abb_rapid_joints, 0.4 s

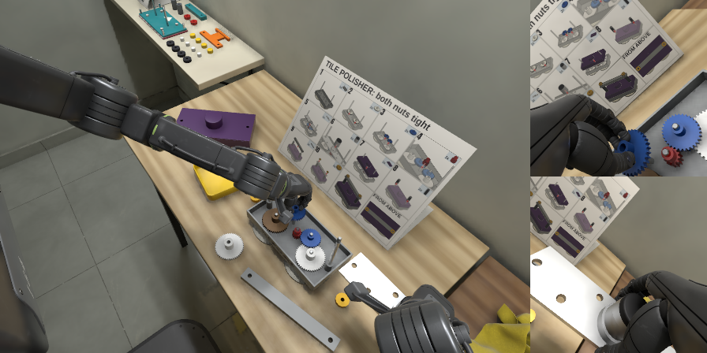R joints 34 62 -66 112 24 -52 65, 472 -262 196, -1 3 -100, 100 0 -1, 50, tips 12 9 105, 19 71 105, 5 71 105, -8 36 47, -18 35 42. L joints 36 18 -73 79 5 -61 71, 513 37 99, 0 0 -100, -100 0 0, 10, tips 13 -28 104, 20 -50 105, 6 -50 106, -8 -35 49, -18 -35 44. Torso joints 941. Base. Camera 213 -239 724, 38 49 -79, 80 -60 0
T_ROB_R: MoveAbsJ [33.6,62.2,-65.8,111.7,23.5,-52.4,64.7], vmax, fine, tool0;
T_ROB_R: g_MoveTo 50.1;
T_ROB_R: Set_thumb [12.1,8.7,104.7];
T_ROB_R: Set_index [19.2,71.3,105.3];
T_ROB_R: Set_middle [4.9,71.3,105.0];
T_ROB_R: Set_ring [-8.2,35.6,46.7];
T_ROB_R: Set_little [-18.4,35.1,42.5];
T_ROB_L: MoveAbsJ [35.6,18.2,-72.9,79.2,4.6,-61.2,71.4], vmax, fine, tool0;
T_ROB_L: g_MoveTo 9.8;
T_ROB_L: Set_thumb [13.3,-27.8,104.1];
T_ROB_L: Set_index [19.9,-50.5,104.9];
T_ROB_L: Set_middle [5.7,-50.0,105.6];
T_ROB_L: Set_ring [-8.4,-35.0,48.8];
T_ROB_L: Set_little [-18.4,-34.6,44.1];
Set_torso [940.6];
Set_base [0.0,0.0,0.0];

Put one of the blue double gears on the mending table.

T_ROB_R: MoveAbsJ [33.7,62.2,-65.7,111.9,23.5,-52.5,64.7], vmax, fine, tool0;
T_ROB_R: g_MoveTo 35.4;
T_ROB_R: Set_thumb [13.5,39.6,97.8];
T_ROB_R: Set_index [18.1,54.5,103.3];
T_ROB_R: Set_middle [4.8,55.5,101.3];
T_ROB_R: Set_ring [-8.2,35.8,46.5];
T_ROB_R: Set_little [-18.1,34.7,43.3];
T_ROB_L: MoveAbsJ [40.1,26.7,-70.5,92.7,12.1,-68.8,67.5], vmax, fine, tool0;
T_ROB_L: g_MoveTo 0.0;
T_ROB_L: Set_thumb [13.2,-34.8,102.2];
T_ROB_L: Set_index [19.8,-48.8,104.6];
T_ROB_L: Set_middle [5.4,-45.9,104.1];
T_ROB_L: Set_ring [-8.4,-35.1,48.3];
T_ROB_L: Set_little [-18.2,-34.6,44.0];
Set_base [-0.1,0.0,0.0];
